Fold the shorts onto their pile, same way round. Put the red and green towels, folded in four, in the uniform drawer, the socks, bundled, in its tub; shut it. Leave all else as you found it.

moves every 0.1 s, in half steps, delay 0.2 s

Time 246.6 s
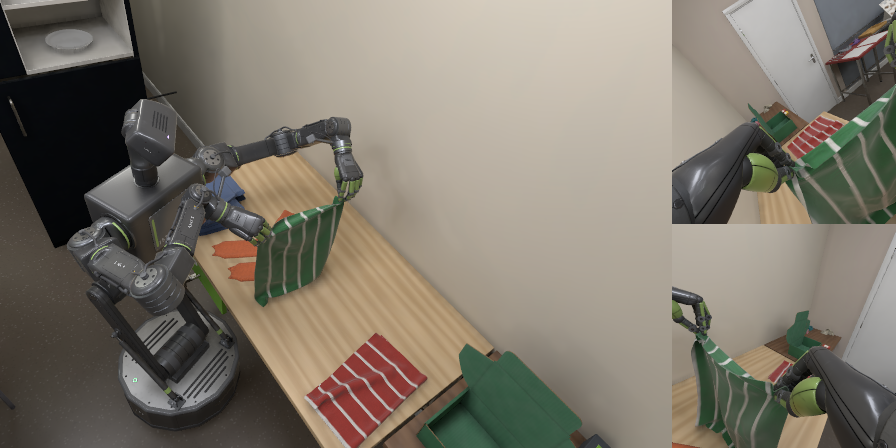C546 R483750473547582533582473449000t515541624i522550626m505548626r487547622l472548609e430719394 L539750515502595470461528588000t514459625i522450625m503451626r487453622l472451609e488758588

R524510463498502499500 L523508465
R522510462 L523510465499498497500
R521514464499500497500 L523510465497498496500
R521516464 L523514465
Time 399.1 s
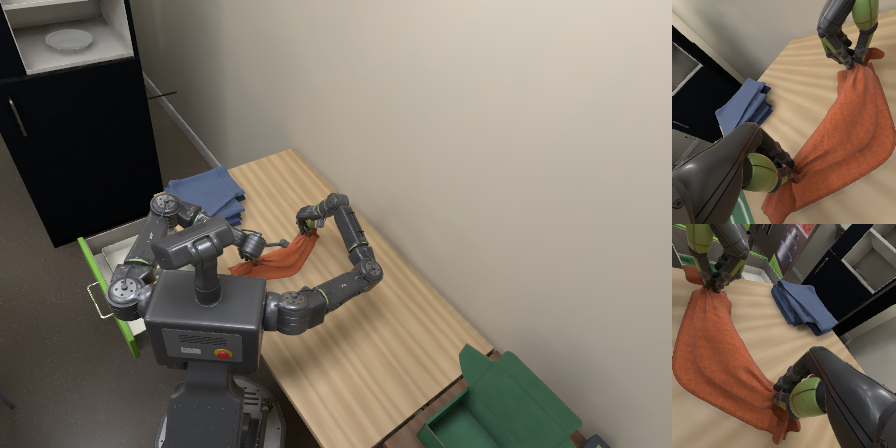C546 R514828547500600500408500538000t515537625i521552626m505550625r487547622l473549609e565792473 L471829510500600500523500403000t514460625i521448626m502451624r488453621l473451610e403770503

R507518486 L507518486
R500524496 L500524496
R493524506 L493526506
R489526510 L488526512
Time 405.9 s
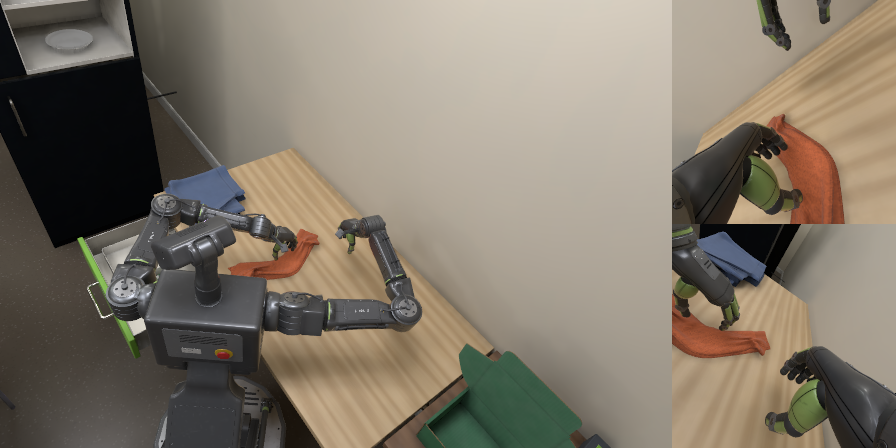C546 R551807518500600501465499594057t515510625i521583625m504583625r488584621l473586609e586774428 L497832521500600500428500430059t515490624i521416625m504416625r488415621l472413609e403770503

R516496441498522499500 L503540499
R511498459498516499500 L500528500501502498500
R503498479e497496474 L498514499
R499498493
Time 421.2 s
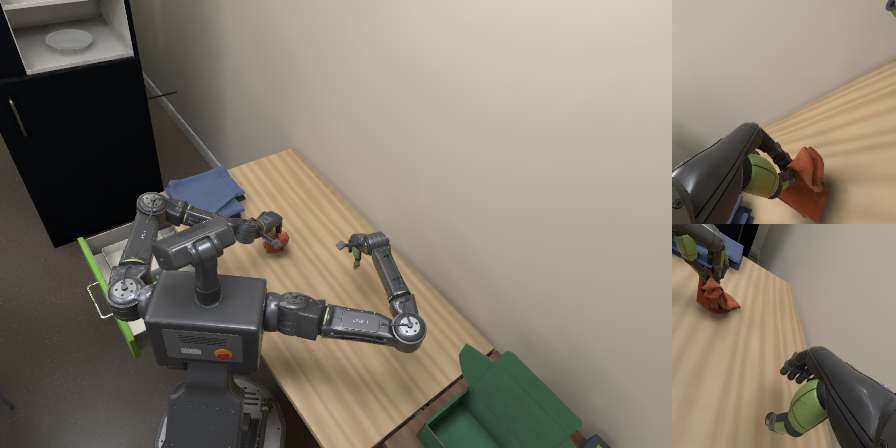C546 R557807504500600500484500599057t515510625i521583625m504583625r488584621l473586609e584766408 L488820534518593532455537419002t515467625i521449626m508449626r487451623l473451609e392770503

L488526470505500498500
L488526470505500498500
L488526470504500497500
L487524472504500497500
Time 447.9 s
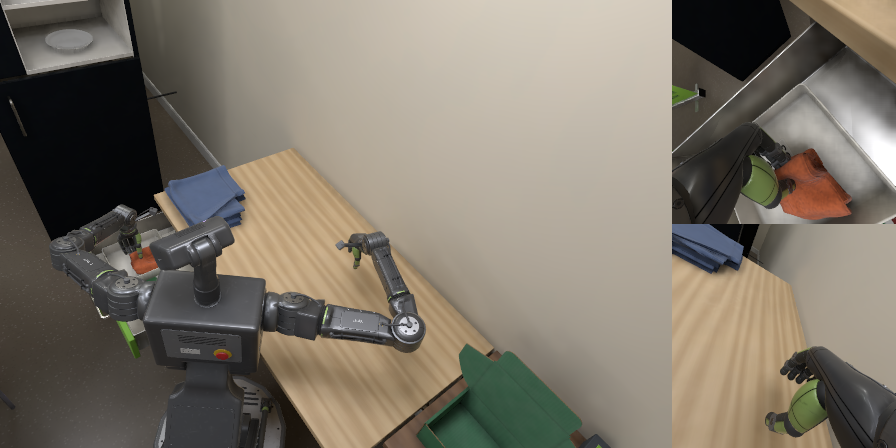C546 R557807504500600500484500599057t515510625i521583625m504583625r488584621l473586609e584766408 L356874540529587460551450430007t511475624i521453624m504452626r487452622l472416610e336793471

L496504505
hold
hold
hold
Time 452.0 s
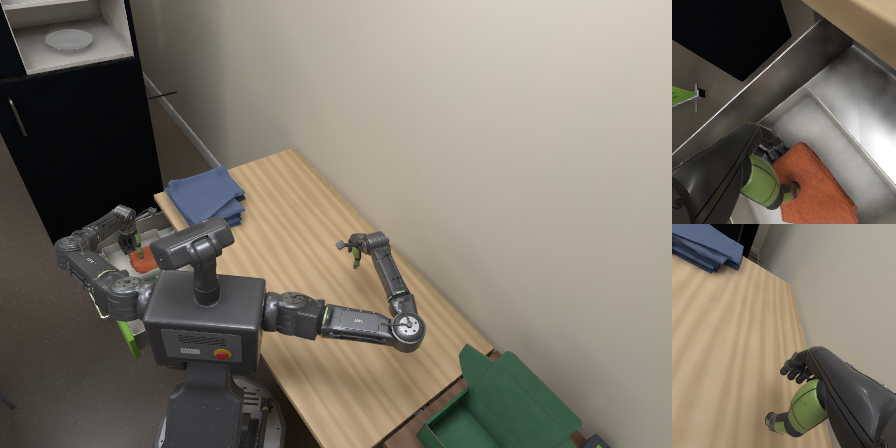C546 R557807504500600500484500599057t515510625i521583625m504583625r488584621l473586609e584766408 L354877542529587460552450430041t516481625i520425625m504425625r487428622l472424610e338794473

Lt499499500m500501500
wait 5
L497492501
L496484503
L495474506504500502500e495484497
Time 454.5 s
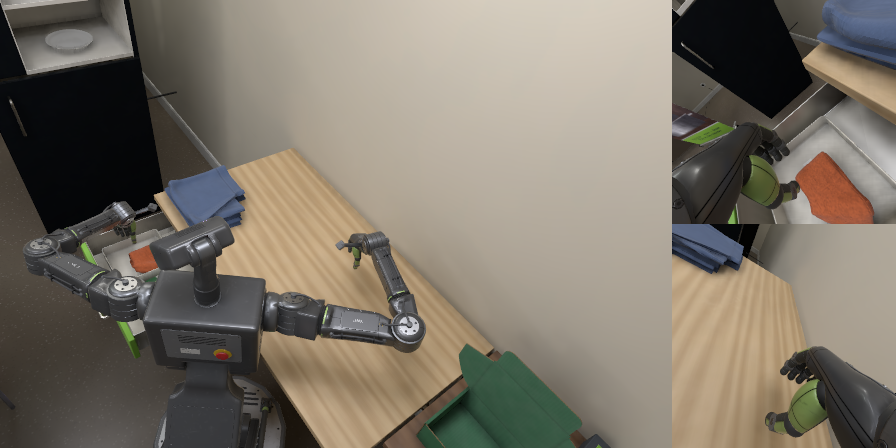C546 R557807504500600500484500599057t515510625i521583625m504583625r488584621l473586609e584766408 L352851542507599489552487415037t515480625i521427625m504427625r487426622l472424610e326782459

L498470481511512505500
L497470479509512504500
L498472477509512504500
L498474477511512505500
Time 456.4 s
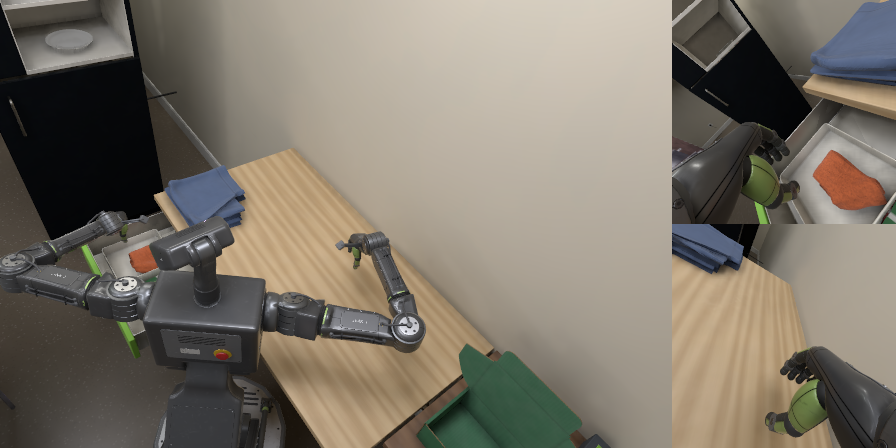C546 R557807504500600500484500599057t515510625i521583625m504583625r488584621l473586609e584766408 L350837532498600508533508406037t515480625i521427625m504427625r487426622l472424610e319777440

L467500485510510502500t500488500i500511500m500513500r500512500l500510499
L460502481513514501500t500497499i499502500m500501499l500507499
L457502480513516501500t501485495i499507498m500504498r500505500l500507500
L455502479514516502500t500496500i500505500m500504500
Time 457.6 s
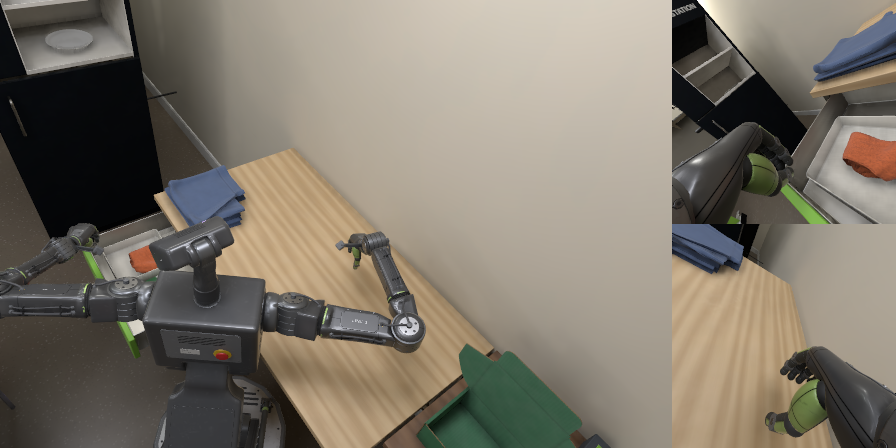C546 R557807503500600500484500599057t515510625i521583625m504583625r488584621l473586609e584766408 L326839520500594535502535406002t515461624i521444626m504444625r487443622l472441610e318770414

L461518475513512500500
L465520475512512499500e502508492
L465522475512510497500e499504497
L466524478514510498500e497510505
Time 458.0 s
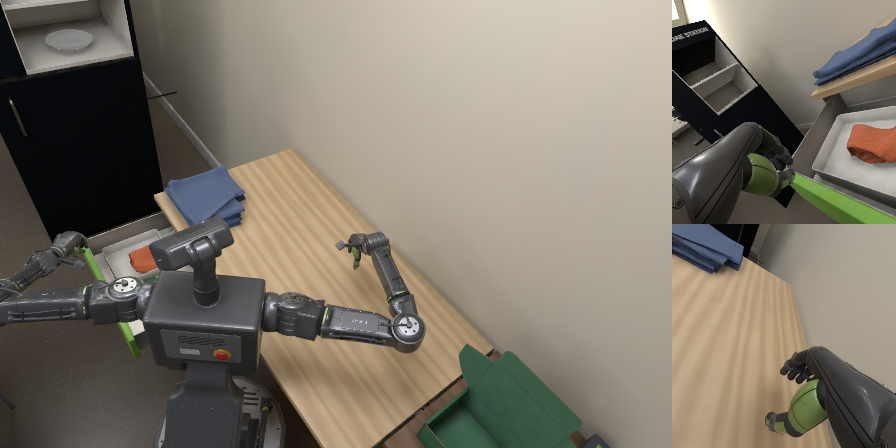C546 R557807503500600500484500599057t515510625i521583625m504583625r488584621l473586609e584766408 L318843515505589545493545411003t515463624i521444626m504444625r487443622l472441610e319772408

Re501502498 L468528478514512498500e498514514
L472534480514514498500
L478538485516516499500
L485542491516516499500
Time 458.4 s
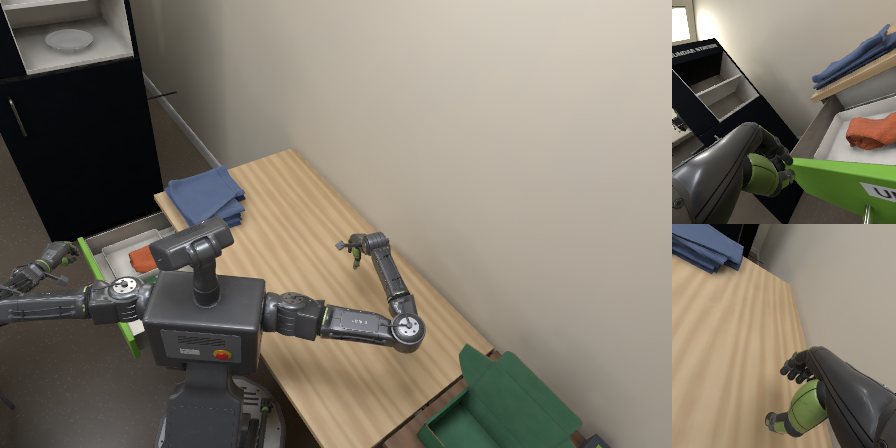C546 R557806503500600500484500599057t515510625i521583625m504583625r488584621l473586609e584766408 L311849509511584553486554417004t515463624i521444626m504444625r487443622l472441610e319774409

L493544497515512496500
L498546499512510497500
L503546504512508499500e508532586
Re500498500 L506546505510508498500e513546570
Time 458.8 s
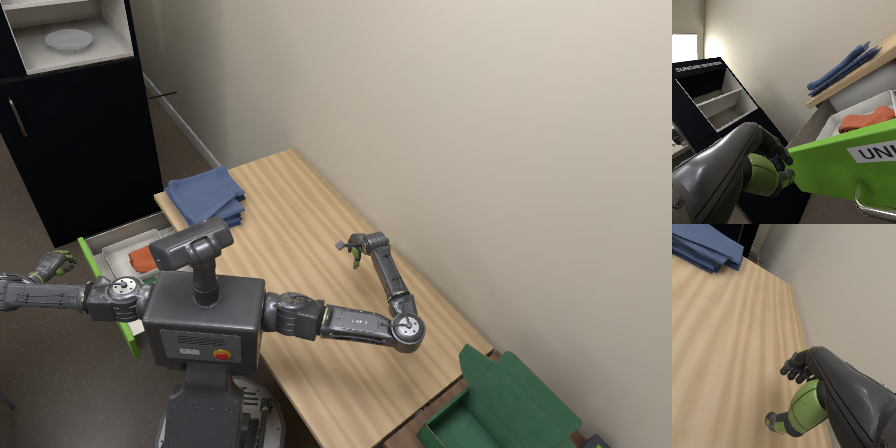C546 R557806503500600500484500599057t515510625i521583625m504583625r488584621l473586609e584766408 L308858508518577561479564426004t515463624i521444626m504444625r487443622l472441610e317778423

L509546504508506497500e516556556
L512544503508506497500e519558544
L513536506505506498500e517550530
L509526504503502499500e511536514
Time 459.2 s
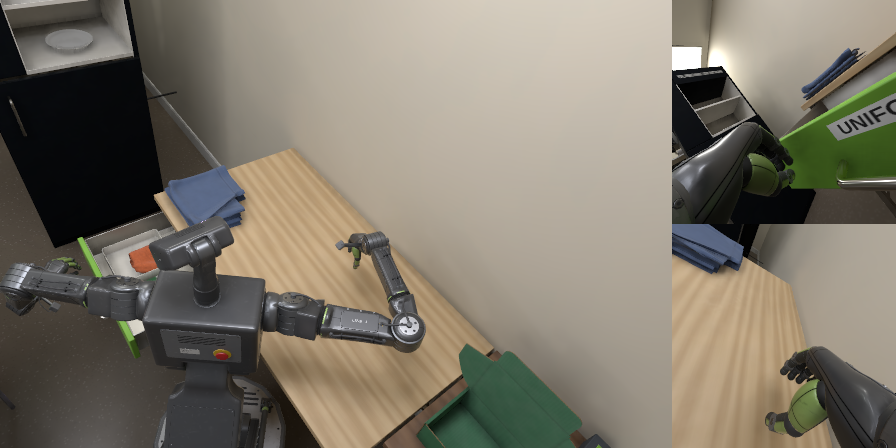C546 R557807503500600500484500599057t515510625i521583625m504583625r488584621l473586609e584766408 L309868508523571566476570433004t515463624i521444626m504444625r487443622l472441610e320787439

L505512503503500499500
hold
hold
hold
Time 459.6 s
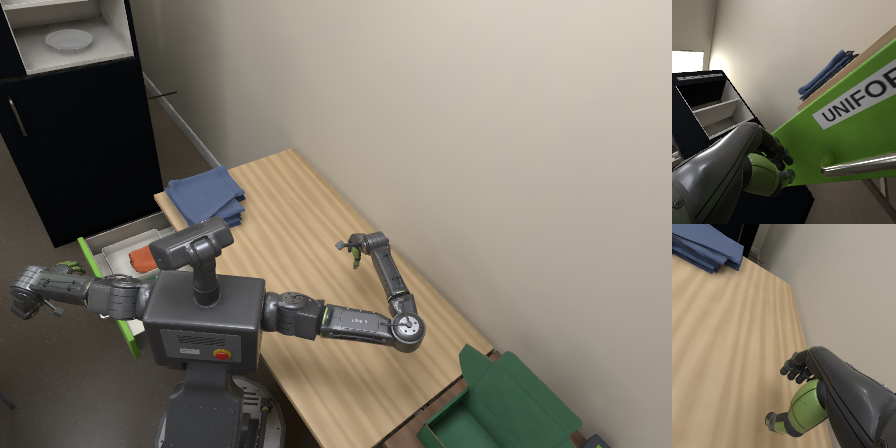C546 R557807503500600500484500599057t515510625i521583625m504583625r488584621l473586609e584766408 L311873509526569568476572435004t515463624i521444626m504444625r487443622l472441610e323795444

hold
L506498505
L512498508500502500500
L518498513e498498495
L523500517500502500500e498498490
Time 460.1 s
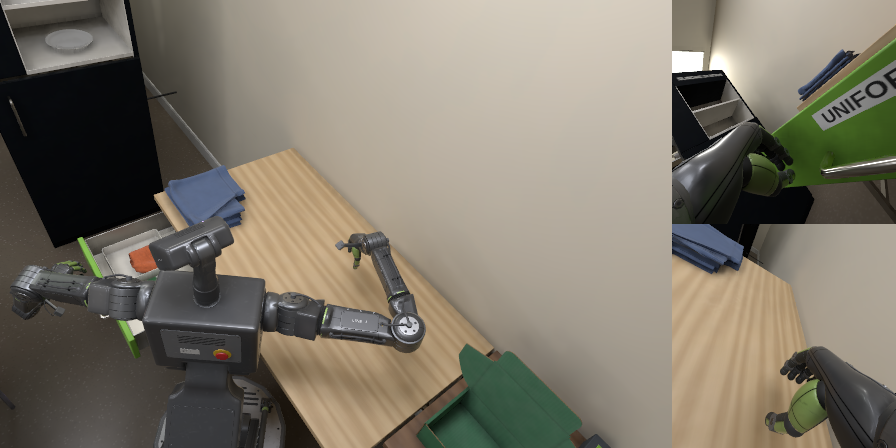C546 R557807503500600500484500599057t515510625i521583625m504583625r488584621l473586609e584766408 L312873510526569567476572435004t515463624i521444626m504444625r487443622l472441610e323795444

L523500517e497498492
L525498516500502500500
L531498519500504500500
L532498522500504500500i501495501
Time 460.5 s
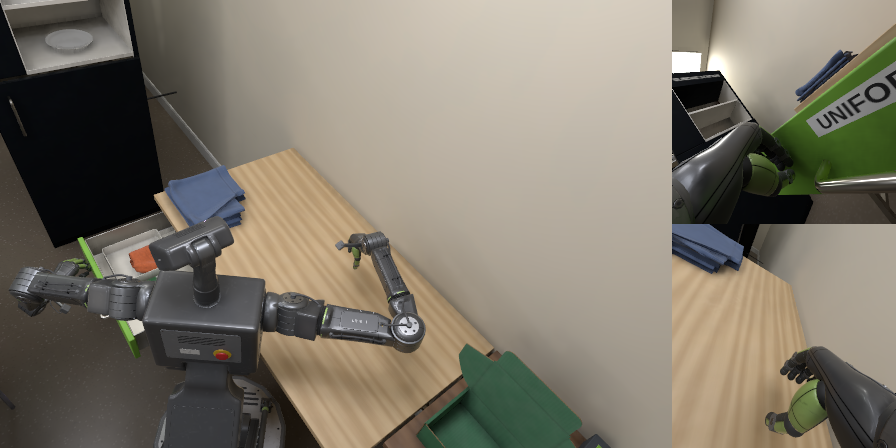C546 R557807503500600500484500599057t515510625i521583625m504583625r488584621l473586609e584766408 L316873513526569567475572435002t515463624i521447624m504444625r487443622l472441610e322794442

L532498522500504500500i501494502
L530498521i501493502
L530500521501504498500i501492503
L530498521i501492502
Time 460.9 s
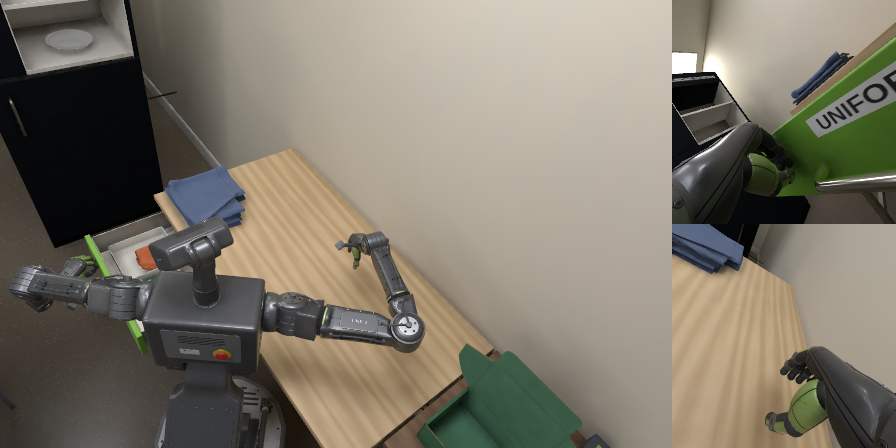C546 R557807503500600500484500599057t515510625i521583625m504583625r488584621l473586609e584766408 L321873517528569566473572436002t515463624i521448624m504444625r487443622l472441610e322794443

L532498522i501491503
L530498521500502500500
L530496521500504500500i500491502
L529496523
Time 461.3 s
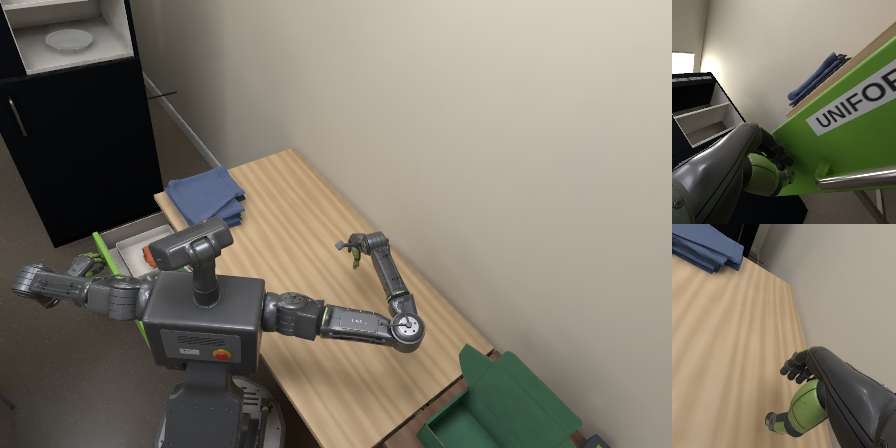C546 R557807503500600500484500599057t515510625i521583625m504583625r488584621l473586609e584766408 L327873521529569566473572436003t515463624i521445625m504444625r487443622l472441610e323794444

L529496523503504499500
L529498523i501492502
L531498523
L531496523500502500500
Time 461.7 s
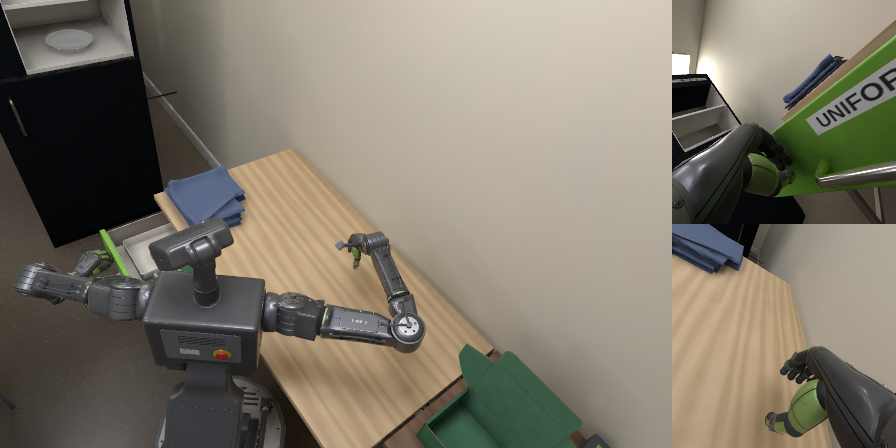C546 R557807503500600500484500599057t515510625i521583625m504583625r488584621l473586609e584766408 L332873525530569566471572438003t515463624i521444625m504444625r487443622l472441610e323794446

L529496523500504500500
L530496521i501493503
L530498521501502498500
L530498521501504498500
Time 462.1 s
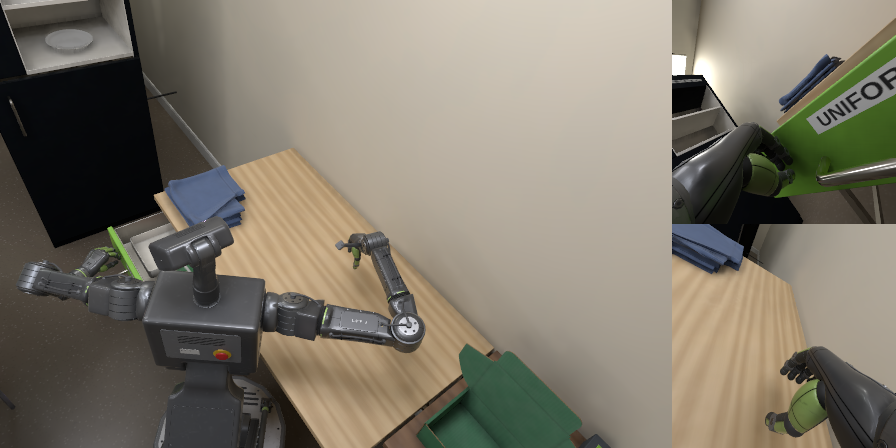C546 R557807503500600500484500599057t515510625i521583625m504583625r488584621l473586609e584766408 L338873529531569565470572438004t515463624i521444625m504444625r487443622l472441610e324795448

L530496521
L530496521
L530498521503504499500i501494501e510502520
L532498522
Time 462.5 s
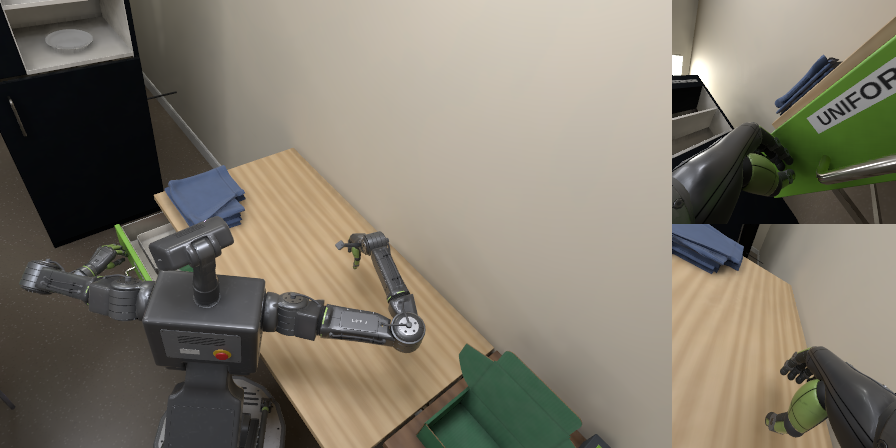C546 R557807504500600500484500599057t515510625i521583625m504583625r488584621l473586609e584766408 L343873533533569565469572438004t515463624i521443626m504444625r487443622l472441610e325795450

L532498522500504500500
L530498521500506500500i500494501
L530498521
L530498521501504498500
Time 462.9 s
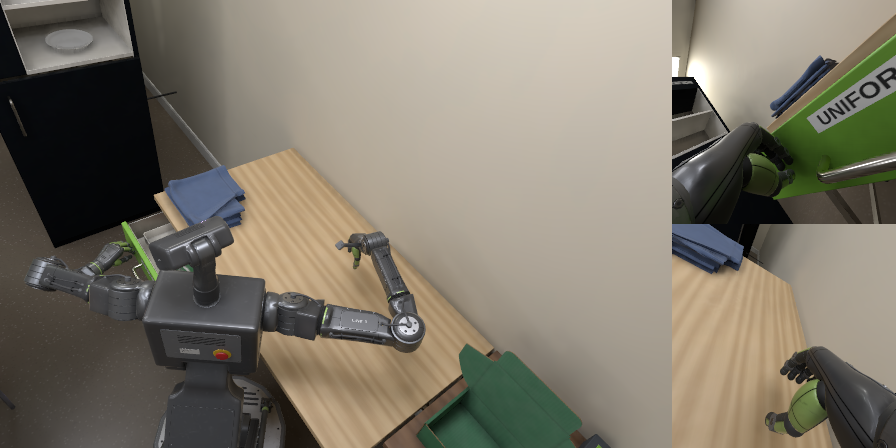C546 R557807504500600500484500599057t515510625i521583625m504583625r488584621l473586609e584766408 L348873537534569564467573440004t515463624i521443626m504444625r487443622l472441610e327796453

L530498521
L530498521501504498500
L530498521500504500500
L530498521500504500500
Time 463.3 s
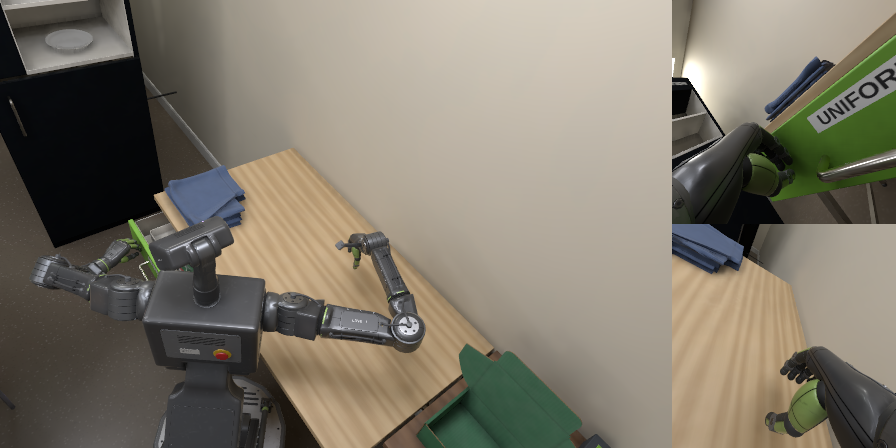C546 R557807504500600500484500599057t515510625i521583625m504583625r488584621l473586609e584766408 L354873541536568564466573441004t515463624i521443625m504444625r487443622l472441610e328797456

L530496521500504500500i501495501
L531496519501504498500
L531498519501504498500
L531498519500504500500i501494502
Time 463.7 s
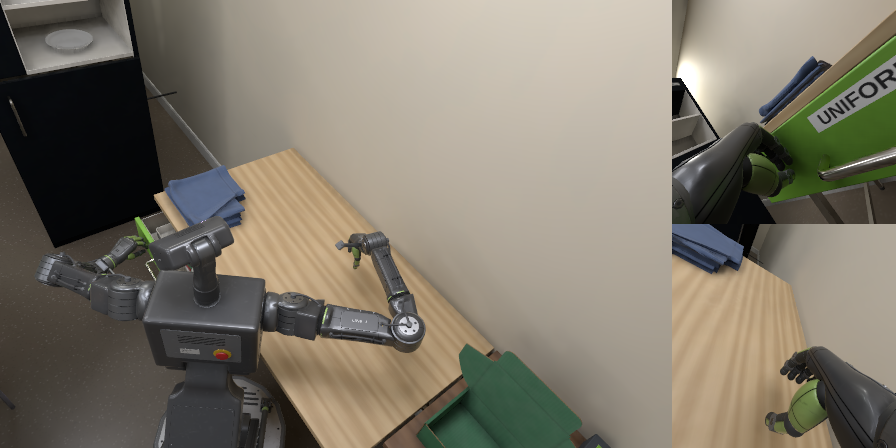C546 R557807504500600500484500599057t515510625i521583625m504583625r488584621l473586609e584766408 L359873546538568562465573442004t515463624i521444625m504444625r487443622l472441610e330798459

L530498521500504500500
L530498521503504499500
L530498521501504498500
L529498518500504500500
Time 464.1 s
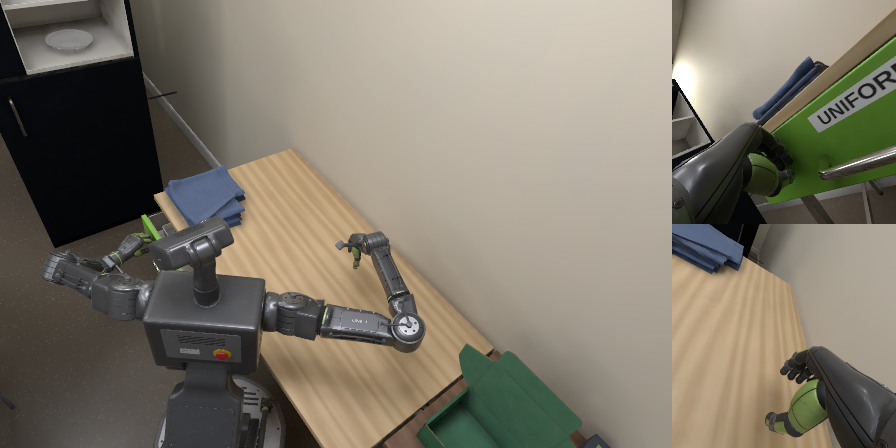C546 R557807504500600500484500599057t515510625i521583625m504583625r488584621l473586609e584766408 L364873550540568562463573443004t515463624i521443625m504444625r487443622l472441610e332800462

L529498518500504500500
L531498519500504500500i501495502
L533498520501504498500
L530498521501504498500e520504523
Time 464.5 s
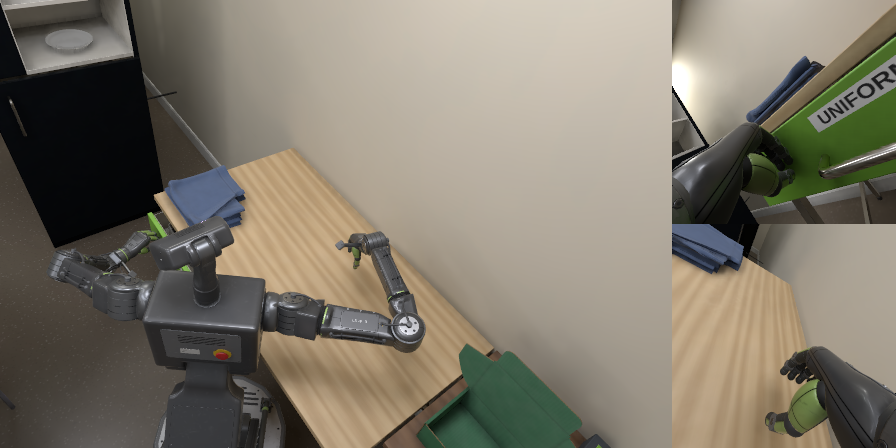C546 R557807504500600500484500599057t515510625i521583625m504583625r488584621l473586609e584766408 L370873553541568561462574444004t515463624i521443625m504444625r487443622l472441610e335801466

L525498516e517502521
L519498511502502501500
L511498505
Li500495501
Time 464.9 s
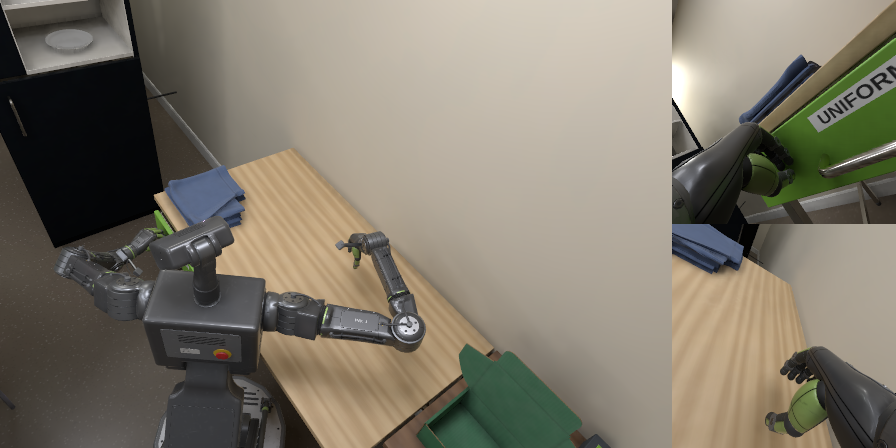C546 R557807504500600500484500599057t515510625i521583625m504583625r488584621l473586609e584766408 L375873557543567560461574445004t515463624i521444626m504444625r487443622l472441610e338802469

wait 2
L505498503
L507498503
L509498504
L510498507
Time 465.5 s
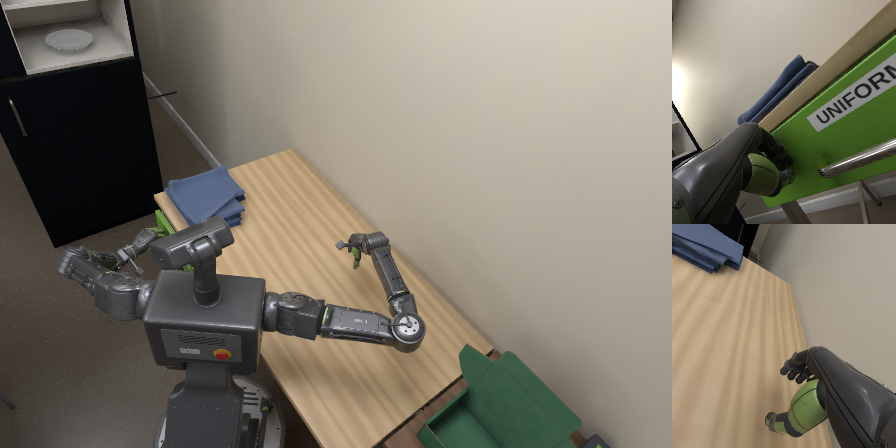C546 R557807504500600500484500599057t515510625i521583625m504583625r488584621l473586609e584766408 L375873558543567560461574445004t515463624i521444625m504444625r487443622l472441610e339802470

L512498508
L512498508
L511498505
L511498505
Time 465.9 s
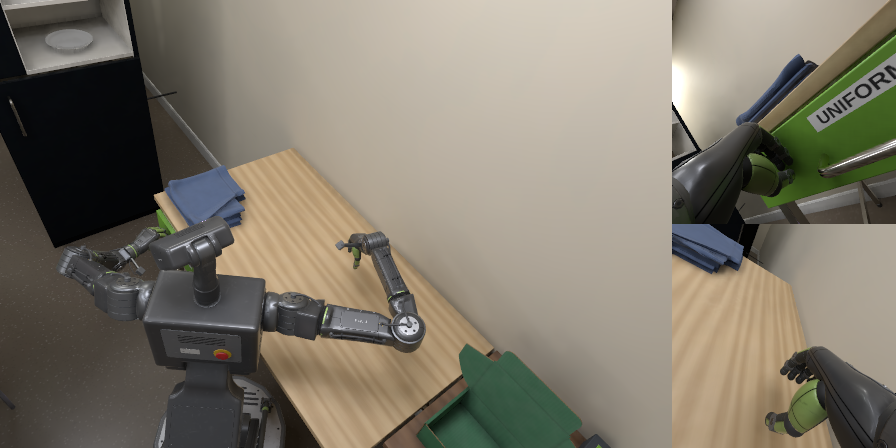C546 R557807504500600500484500599057t515510625i521583625m504583625r488584621l473586609e584766408 L377873558543567560461574445004t515463624i521444625m504444625r487443622l472441610e340803471

L511498505
L510498507
L511498505
L511498505
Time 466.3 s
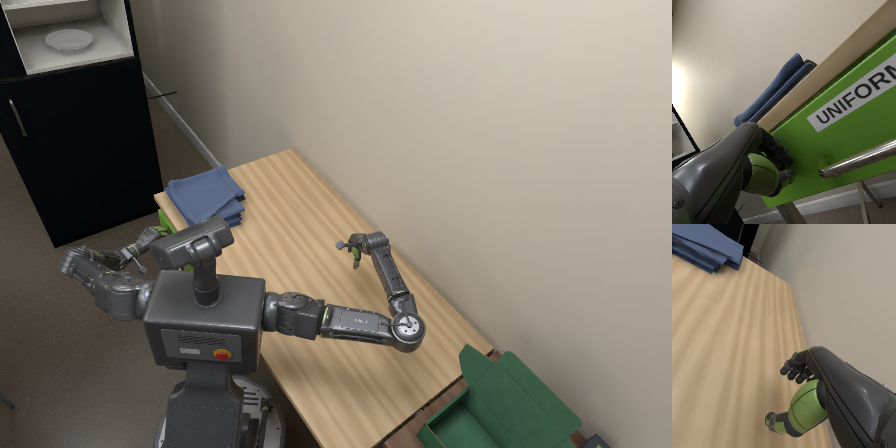C546 R557807504500600500484500599057t515510625i521583625m504583625r488584621l473586609e584766408 L378873559543567560461574445004t515463624i521444625m504444625r487443622l472441610e340803471

L511498505
L511496505
L511496505
L513498506501502498500i501494502
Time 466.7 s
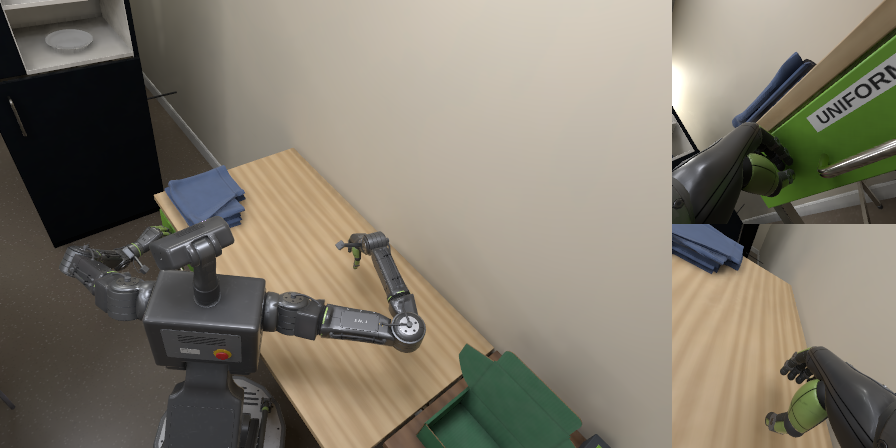C546 R557807504500600500484500599057t515510625i521583625m504583625r488584621l473586609e584766408 L379873560543567560461574445004t515463624i521444625m504444625r487443622l472441610e341803472

L513498506
L513498506
L511496505
L511496505i500493501
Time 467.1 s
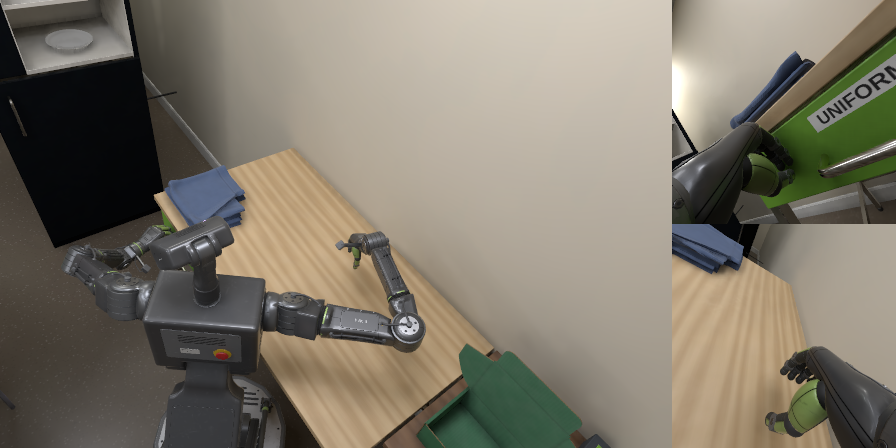C546 R557807504500600500484500599057t515510625i521583625m504583625r488584621l473586609e584766408 L381873562543567560461574446004t515463624i521444626m504444625r487443622l472441610e342804473

L513498506
L514498507
L515498509i501490503m500499500
L500498500500500500500i501489503m500498500
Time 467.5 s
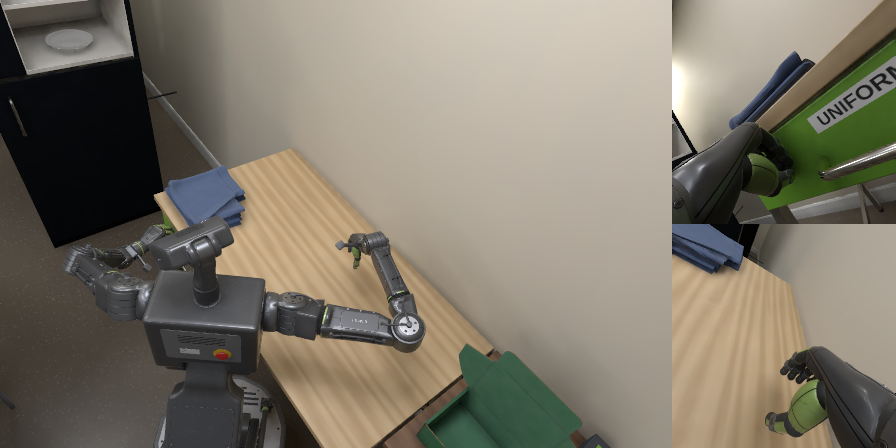C546 R557807504500600500484500599057t515510625i521583625m504583625r488584621l473586609e584766408 L382873562543567560461574446002t515463624i521446624m504445625r487443622l472441610e342804473

L501500498i501488504
Li501489503
hold
hold
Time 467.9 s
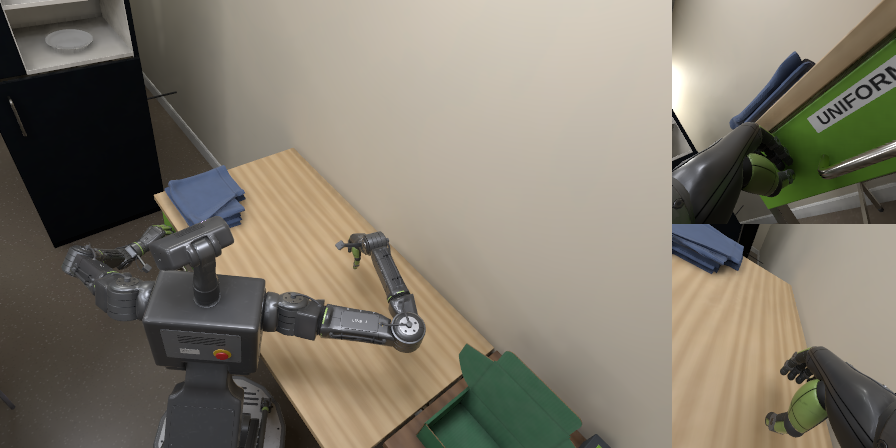C546 R557807504500600500484500599057t515510625i521583625m504583625r488584621l473586609e584766408 L381873562543567560461574446004t515463624i521444625m504444625r487443622l472441610e342804473

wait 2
Le500508496
Le498518486
Le498522481
Li501489503e499522484
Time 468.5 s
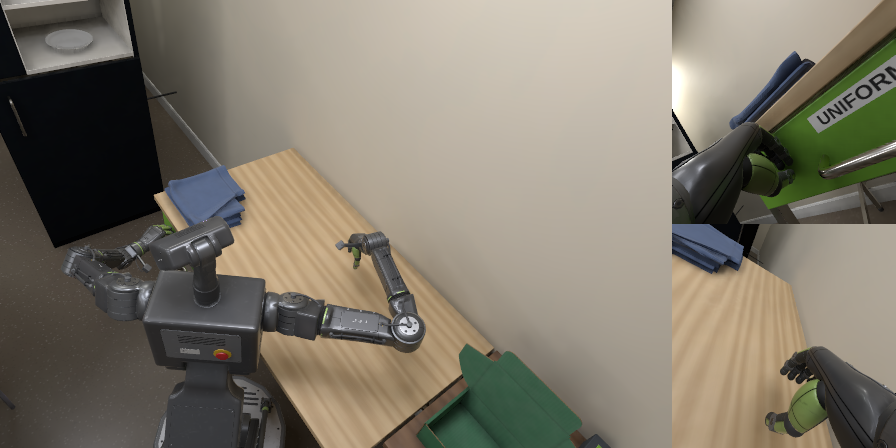C546 R557807504500600500484500599057t515510625i521583625m504583625r488584621l473586609e584766408 L381873562543567560461574446004t515463625i521444625m504443625r487443622l472441610e342804472

Le499522484
Le501524483
Le503524484
Le503524484
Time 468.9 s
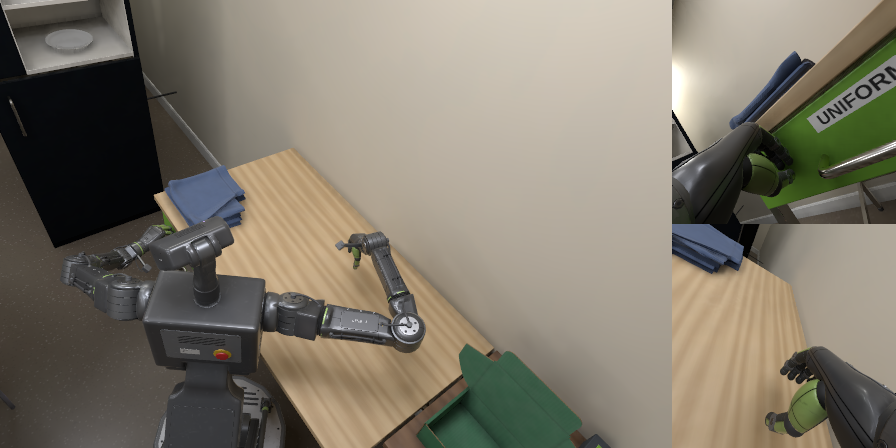C546 R557807503500600500484500599057t515510625i521583625m504583625r488584621l473586609e584766408 L381873562543567560461574446004t515463624i521444625m504443625r487443622l472441610e341809468

Le505524485
Le507524486
L504498500t500508500i501480502m500492500r500492500l500493500e504520486
L496496494498500499500t500520500i500469500m500480500r500485500l500481500e496510485
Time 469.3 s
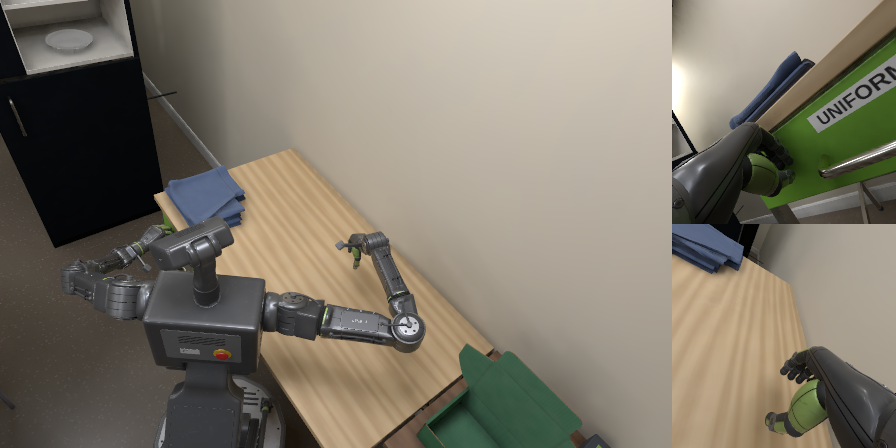C546 R557807503500600500484500599057t515510625i521583625m504583625r488584621l473586609e584766408 L381873562543567560461574446004t515463624i521444625m504443625r487443622l472441610e341813464

L489488486497498501500t500528500i500460498m500474501r500478500l500474500e483496479
L480482477497496501500i499460496e472484471
L474478470495496502500i500465494m500489500r500487500l501489499e465478466
L473478468494496504500r500492500l501496499e464474463
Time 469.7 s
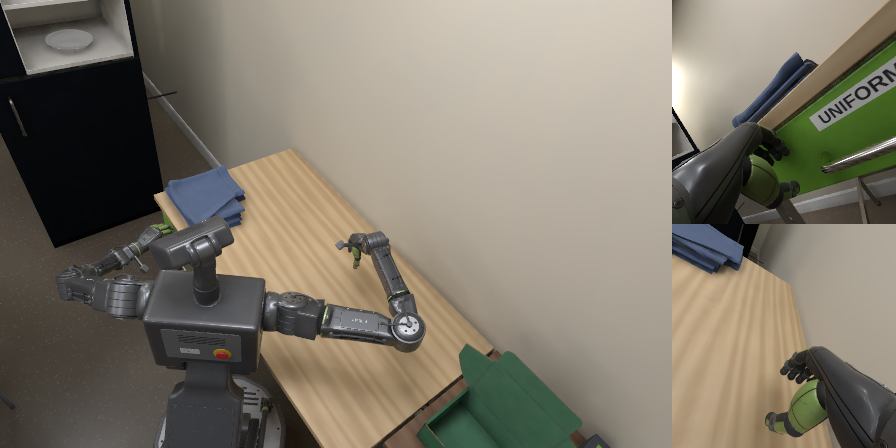C546 R557807504500600500484500599057t515510625i521583625m504583625r488584621l473586609e584766408 L378872559541569560461573444047t515484625i521421625m504422626r487425622l472419610e339815459

L470476464494494504500i501498500r500494500e465470461
L470474464494492504500i500516505
L474468466492492503500i500520505
L482464467489492504500i500515503
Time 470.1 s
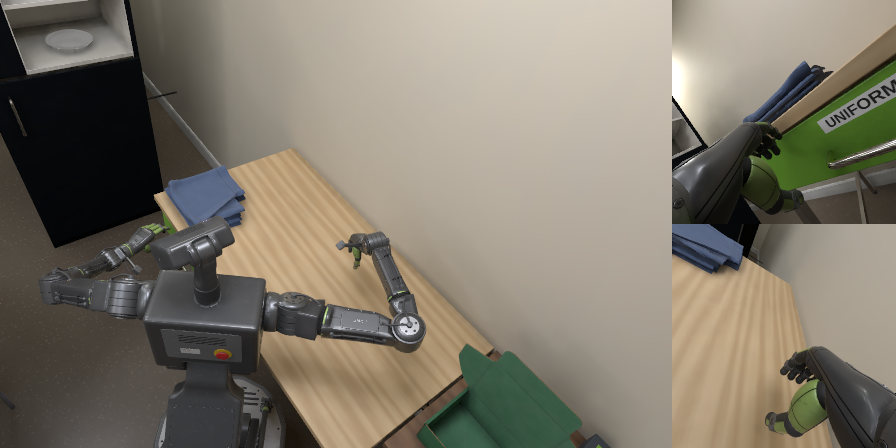C546 R557807504500600500484500599057t515510625i521583625m504583625r488584621l473586609e584766408 L372867552537572558461569439072t515492624i521396621m504415626r487415622l473412609e331809451

L486458469486490507500i500507501
L490456469484490506500
L494456471486490507500
L496458471486490507500
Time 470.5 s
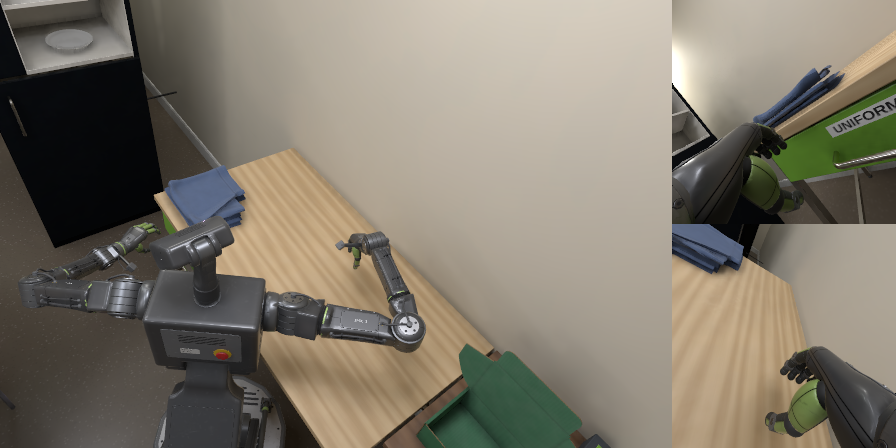C546 R557807504500600500484500599057t515510625i521583625m504583625r488584621l473586609e584765408 L368859545530579554464562430063t515492624i521414626m504415626r487414622l473412609e325801442

L500458471487490505500
L504460473489492504500
L505462476489494504500
L504458478489494504500e497500470
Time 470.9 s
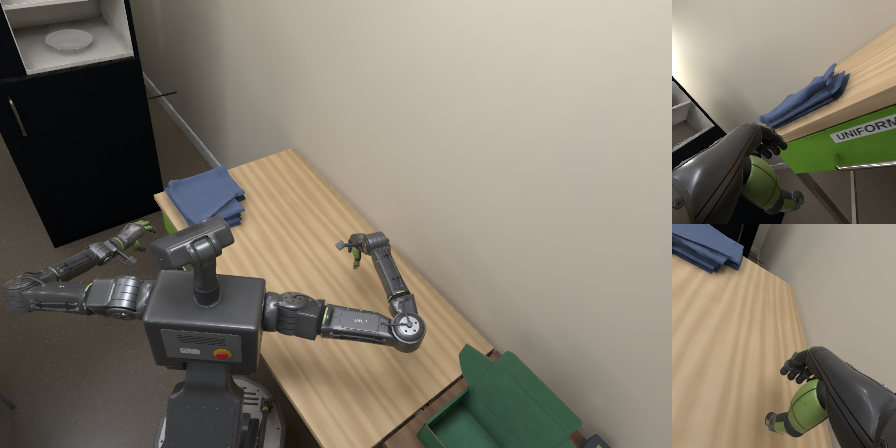C546 R557807504500600500484500599057t515510625i521583625m504583625r488584621l473586609e584765408 L367851538523585547467552421062t515492625i521414626m504415626r487414622l473412609e321794434

L507456477489492506500e497496474
L509454476490492506500e496486480
L508450477491492505500e495478487
L510454478489492504500e494476493
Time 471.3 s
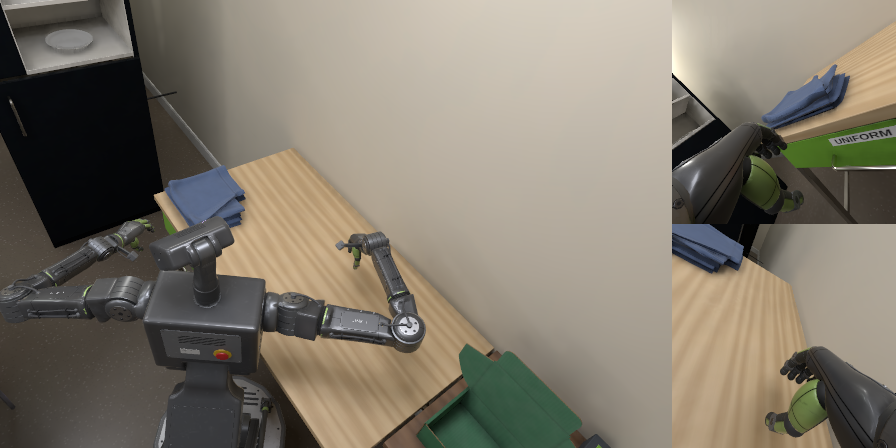C546 R557807503500600500484500599057t515510625i521583625m504583625r488584621l473586609e584766408 L368842533517590541470544416062t515492625i521414626m504415626r487414622l473412609e320794427

L514454480489492504500
L513460482491494505500
L510470487494496504500
L505484494
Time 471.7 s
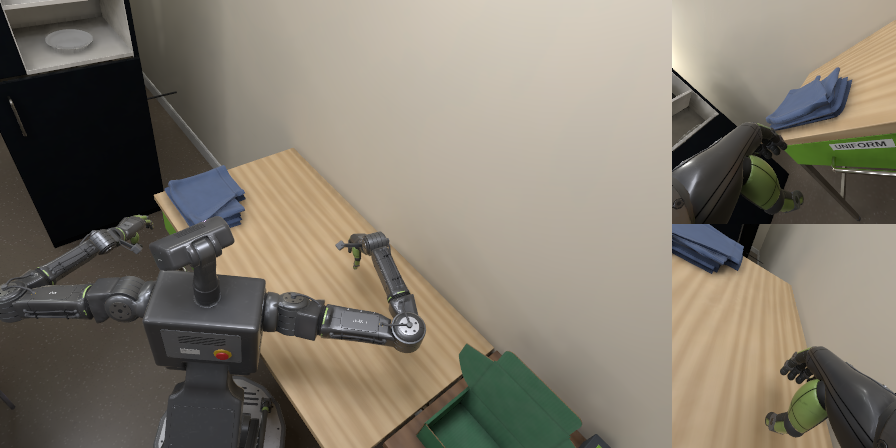C546 R557807503500600500484500599057t515510625i521583625m504583625r488584621l473586609e584766408 L370832528511593535474537411062t515492625i521414626m504415626r487414622l473412609e319790425

L501492498498500499500
hold
hold
hold
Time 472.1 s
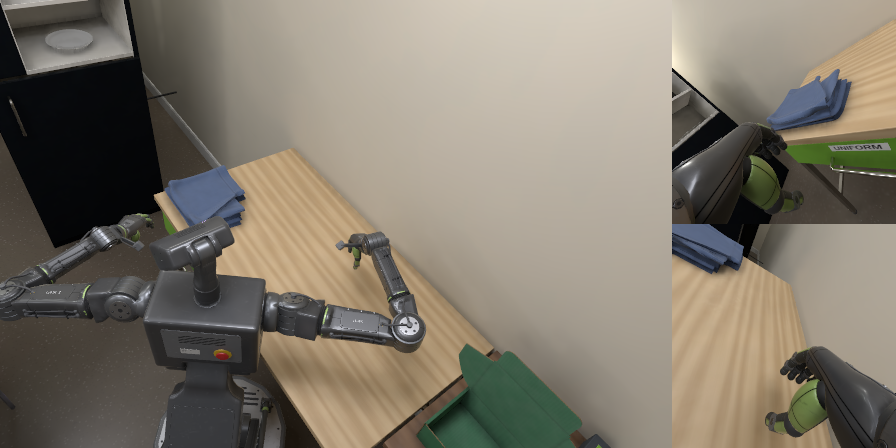C546 R557807503500600500484500599057t515510625i521583625m504583625r488584621l473586609e584766408 L371829526510594533474534410062t515492625i521414626m504415626r487414622l473412609e319788425

hold
L500500500
hold
hold
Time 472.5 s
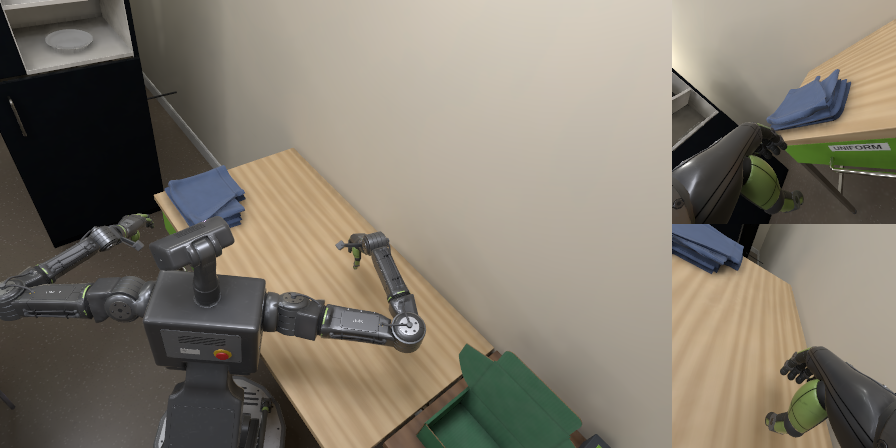C546 R557807503500600500484500599057t515510625i521583625m504583625r488584621l473586609e584766408 L371829526510594533474534410062t515492625i521414626m504415626r487414622l473412609e319788425

hold
hold
hold
hold
